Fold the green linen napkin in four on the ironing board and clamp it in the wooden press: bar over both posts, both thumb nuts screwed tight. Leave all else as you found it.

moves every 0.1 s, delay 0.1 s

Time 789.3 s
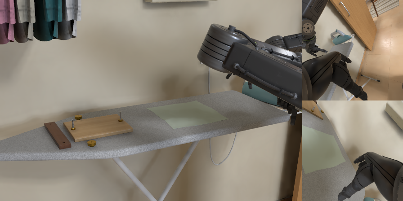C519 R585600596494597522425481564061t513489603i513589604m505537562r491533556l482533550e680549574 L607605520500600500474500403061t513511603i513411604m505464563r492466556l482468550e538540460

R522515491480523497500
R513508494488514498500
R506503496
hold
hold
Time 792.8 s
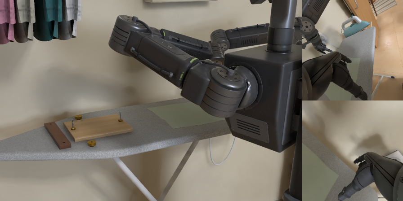C519 R550605629500600500453500588061t513490603i513588604m505537562r491533556l482533550e636550601 L557605555500600500463500407060t513510603i513411604m505464563r492466556l482468550e481540503

R486504493500468500500t500515501i500485501 L493504510500517500500t500485501i500514501
R486503492500463500500t500513500i500486500 L494504512500521500500t500487500i500514500
R486503491501460501500t500503500i500497500 L494505513501524500500t500497500i500503500
R485503492500459501500t500511500i500489500m500500499r500501498l501500499e495503502 L494505514501526499500t500489500i500511500m500500498r500500499l500500499
R485503492500459501500t500504500i500497500m500499500r500501499 L493506514501527499500t500496500i500503500m500500499
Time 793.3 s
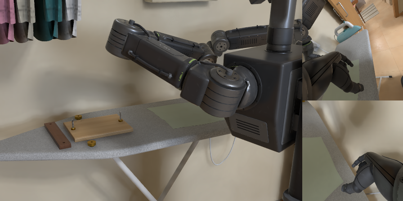C519 R545606627501600500420501560036t513506604i513571605m505537562r491533556l482533550e637552601 L554607560499600499442499419036t513494604i513429605m505464563r492466556l482468550e479542502

R486503493500459501500t500511500i500490500m500500499 L493506513501527499500t500489500i500510500
R487504493500459502500t499500500i500502500m500500501 L493507512501528500500t500501500i500498500
R488505493500458502500t500499500l500500501 L493509513501527500500t500501500l501500500
R488505493500458501500 L493511514500526500500
R486507492500459501500 L491517517500519500500
